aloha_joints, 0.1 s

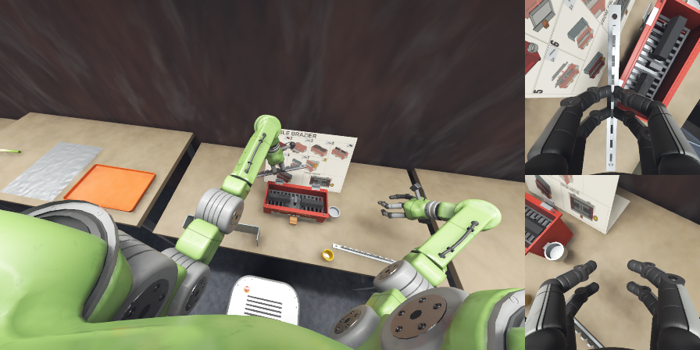R joints 46 -8 69 39 72 -113 51, 514 -438 159, 48 33 -82, 56 -83 0, 43, tips 18 -30 147, 18 29 146, -18 30 146, -18 -29 146. L joints -13 7 69 27 49 -117 78, 593 33 187, 10 -20 -98, -91 -41 -1, 0, tips 18 6 145, 18 -7 145, -18 -6 145, -18 6 145. Torso joints 799. Base. Camera 106 12 816, 57 11 -81, 18 -98 0
[-0.231, 0.129, 1.213, 0.472, 0.856, -2.046, 1.362, 0.00, 0.018, 0.006, 0.145, 0.018, -0.007, 0.145, -0.018, -0.006, 0.145, -0.018, 0.006, 0.145, 0.802, -0.140, 1.201, 0.684, 1.258, -1.975, 0.887, 0.34, 0.018, -0.030, 0.147, 0.018, 0.029, 0.146, -0.018, 0.030, 0.146, -0.018, -0.029, 0.146, 0.799, 0.000, 0.000, 0.000]

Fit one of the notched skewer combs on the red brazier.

[-0.311, 0.213, 1.144, 0.435, 0.860, -2.035, 1.278, 0.00, 0.018, -0.026, 0.122, 0.018, 0.037, 0.109, -0.018, 0.038, 0.109, -0.018, -0.038, 0.108, 0.803, -0.140, 1.201, 0.684, 1.260, -1.976, 0.887, 0.34, 0.018, -0.030, 0.147, 0.018, 0.029, 0.146, -0.018, 0.030, 0.146, -0.018, -0.029, 0.146, 0.799, 0.000, 0.000, 0.000]
